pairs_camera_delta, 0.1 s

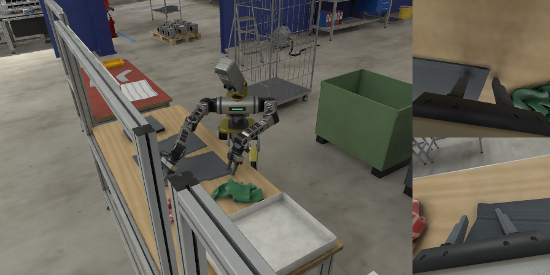R -270 242 1853, -54 84 1, -58 -38 72, 60. L 146 197 1925, -26 89 37, 39 45 -81, 50. Base. Camera 1977, -6 -86 -51

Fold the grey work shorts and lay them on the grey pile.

R: position x=+0 y=+0 z=+0 | L: position x=-1 y=+1 z=+1 rotation rx=-0.2 ry=+0.1 rz=+0.0 | base forward=+0 left=+0 turn_left=+0.0
